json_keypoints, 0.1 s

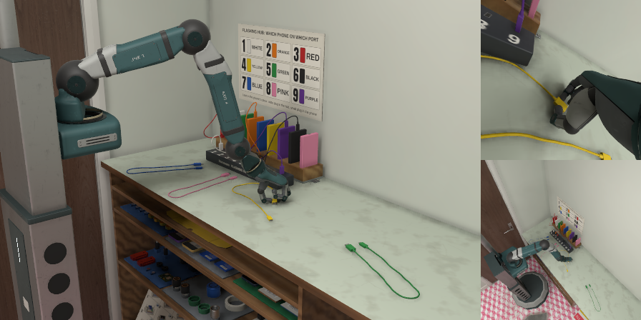R 582 -227 -4, 6 5 -100, 86 -51 3, 5, tips 18 32 106, 18 60 108, 6 44 69. Base. Camera -549 -1573 732, 56 76 -32, 80 -60 -1
{"arm": {"points": [574.7, -232.5, 115.4, 571.8, -220.4, -4.6, 593.1, -233.1, -3.9], "thumb": [17.6, 32.0, 106.3], "index": [18.5, 59.8, 108.0], "middle": [6.5, 43.7, 69.4]}, "base": [0.0, 0.0, 0.000]}

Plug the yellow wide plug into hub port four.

{"arm": {"points": [574.6, -232.7, 118.8, 573.4, -221.1, -1.2, 591.7, -232.1, -0.5], "thumb": [17.7, 33.6, 105.5], "index": [18.7, 55.8, 106.5], "middle": [6.5, 43.7, 66.9]}, "base": [-0.1, 0.0, 0.000]}
